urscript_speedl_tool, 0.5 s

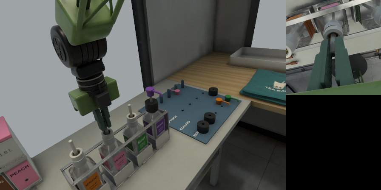R -146 305 370, 0 100 0, 73 0 69, 8. Base. Camera 500, -6 49 87, 99 13 0

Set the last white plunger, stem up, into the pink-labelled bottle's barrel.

speedl(in_tool([0.000, 0.000, 0.000, 0.00, 0.00, 0.00]), a=5)
rq_move(202)
set_base([0.000, 0.000, 0.000])
